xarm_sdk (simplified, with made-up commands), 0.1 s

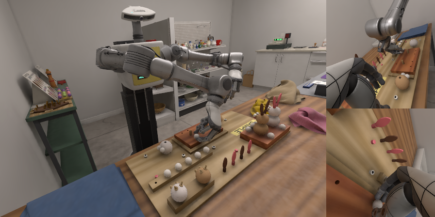R 622 -44 61, -47 -49 -73, 88 -34 -34, 19, tips 15 30 135, 24 63 134, 6 68 135, -11 47 60. L 530 276 138, 1 -26 -97, -71 67 -19, 44, tips 14 -21 134, 26 -81 135, 7 -81 135, -11 -43 72. Base. Camera 1024 -452 441, -79 47 -39, 55 83 -9
right.set_servo_cartesian([622.0, -44.3, 61.4, -155.4, 36.1, 84.0])
right.set_gripper_position(154)
right.move_thumb(15.2, 30.5, 134.6)
right.move_index(24.3, 62.9, 133.7)
right.move_middle(6.4, 68.0, 135.5)
right.move_ring(-10.9, 46.9, 60.3)
left.set_servo_cartesian([530.5, 275.6, 138.1, -168.9, -10.5, -135.4])
left.set_gripper_position(362)
left.move_thumb(13.7, -20.7, 133.9)
left.move_index(25.6, -80.9, 135.4)
left.move_middle(7.3, -81.2, 135.3)
left.move_ring(-10.6, -43.5, 71.7)
base.move(0.0, 0.0, 0.0)

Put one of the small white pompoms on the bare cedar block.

right.set_servo_cartesian([619.9, -44.2, 57.6, -154.9, 36.0, 84.4])
right.set_gripper_position(265)
right.move_thumb(14.2, 25.5, 133.7)
right.move_index(26.3, 76.9, 135.7)
right.move_middle(6.4, 74.0, 135.5)
right.move_ring(-10.9, 44.9, 65.3)
left.set_servo_cartesian([530.6, 275.7, 138.3, -169.0, -10.4, -135.4])
left.set_gripper_position(365)
left.move_thumb(13.9, -20.8, 133.9)
left.move_index(25.6, -80.8, 135.4)
left.move_middle(7.4, -81.4, 135.3)
left.move_ring(-10.6, -44.1, 71.2)
base.move(-0.1, 0.0, 0.0)
